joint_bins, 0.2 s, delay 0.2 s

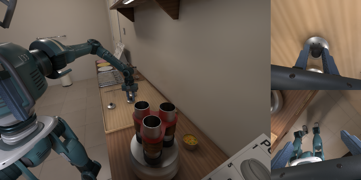R joints 129 47 -96 109 -57 103 -116, 369 -188 1244, 0 0 -100, 0 -100 0, 110. L joints 77 93 -111 101 84 -57 -78, 297 516 855, -1 -1 -100, -100 -4 1, 29. Torso joints 461. Base. Camera 613 -223 1364, -31 82 -48, 95 31 -8

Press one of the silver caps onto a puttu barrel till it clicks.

128 128 128 128 128 128 128 255 128 129 129 129 128 127 128 1 128 128 128 128
